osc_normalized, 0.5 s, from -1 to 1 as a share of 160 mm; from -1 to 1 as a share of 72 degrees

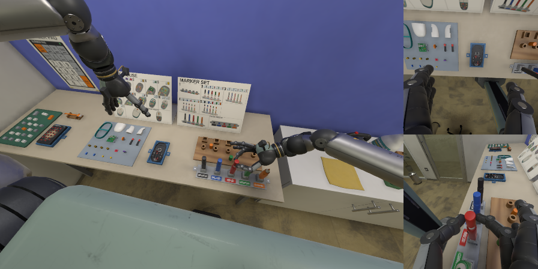R 400 -89 162, -27 84 -48, 95 30 0, 16, tips 0 -18 145, 23 83 142, 0 15 146, -23 83 142. L 447 377 329, 0 0 -100, 0 -100 0, 126, tips 0 76 145, 23 -74 147, 0 -74 147, -23 -74 147. Base. Camera 126 16 707, 57 12 -81, 21 -98 0

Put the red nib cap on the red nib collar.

[0.001, -0.001, -0.070, 0.000, 0.000, 0.000, 0.99, 0.000, 0.000, 0.000, 0.000, 0.000, 0.000, 0.000, 0.000, 0.000, 0.000, 0.000, 0.000, 0.000, 0.000, 0.000, 0.000, 0.000, 0.000, -1.00, 0.000, 0.000, 0.000, 0.000, 0.000, 0.000, 0.000, 0.000, 0.000, 0.000, 0.000, 0.000, 0.000, 0.000, 0.000]
